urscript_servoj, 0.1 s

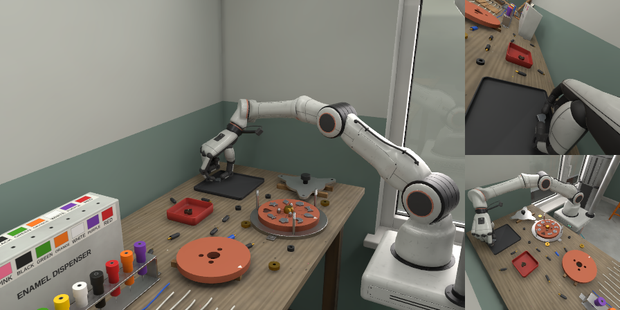R joints 18 57 44 15 89 -115, 806 -87 9, 2 6 -100, 49 87 7, 11, tips 24 44 155, 25 88 156, 9 64 89, -14 61 80, -31 59 72. Torso joints 353. Base. Camera -32 1217 648, 48 -81 -33, -86 -50 -1
servoj([0.3196, 1.0005, 0.7626, 0.2703, 1.5589, -2.0075])
rq_move(234)
set_thumb([0.024, 0.044, 0.155])
set_index([0.025, 0.088, 0.156])
set_middle([0.009, 0.064, 0.089])
set_ring([-0.014, 0.061, 0.080])
set_little([-0.031, 0.059, 0.072])
set_torso([0.353])
set_base([0.000, 0.000, 0.0000])

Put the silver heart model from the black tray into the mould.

servoj([0.3199, 0.9987, 0.7549, 0.2649, 1.5685, -2.0051])
rq_move(255)
set_thumb([0.025, 0.054, 0.150])
set_index([0.027, 0.078, 0.152])
set_middle([0.009, 0.065, 0.089])
set_ring([-0.015, 0.061, 0.080])
set_little([-0.030, 0.059, 0.073])
set_base([0.000, 0.000, -0.0001])
